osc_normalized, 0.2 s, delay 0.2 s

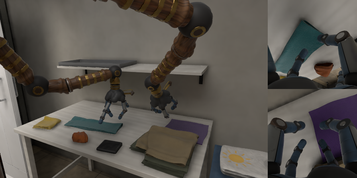R 819 -305 126, 66 -6 -75, -70 -42 -58, 60, tips 0 -40 179, 40 0 179, 0 39 179, -40 0 179. L 667 -21 96, 0 6 -100, -4 -100 -6, 44, tips 0 32 179, 146 0 158, 0 -31 179, -146 0 157. Base. Camera -216 -629 545, 85 45 -25, 46 -89 -3

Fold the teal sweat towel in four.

[0.075, -0.013, -0.042, -0.075, 0.005, 0.048, 0.39, 0.000, 0.000, 0.000, 0.000, 0.000, 0.000, 0.000, 0.000, 0.000, 0.000, 0.000, 0.000, 0.012, -0.014, -0.061, 0.004, -0.005, -0.001, 0.55, 0.000, 0.000, 0.000, 0.000, 0.000, 0.000, 0.000, 0.000, 0.000, 0.000, 0.000, 0.000, 0.000, 0.000, 0.000]
